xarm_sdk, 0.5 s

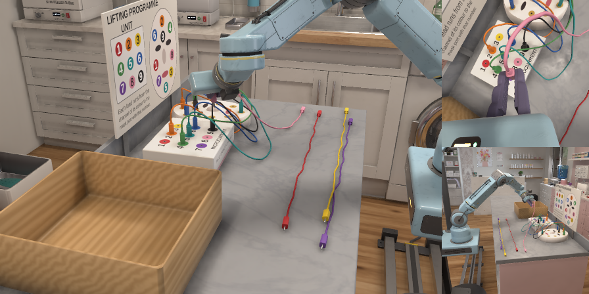R 646 178 199, 46 -60 -66, -79 -61 1, 11. Base. Camera 342 1142 554, 26 -86 -44, -96 -29 0
arm.set_servo_cartesian([646.5, 178.3, 198.5, 179.5, -48.6, -52.0])
arm.set_gripper_position(127)
base.move(0.0, 0.0, 0.0)

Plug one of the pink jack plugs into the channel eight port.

arm.set_servo_cartesian([648.1, 176.5, 189.7, 179.7, -54.4, -50.0])
arm.set_gripper_position(0)
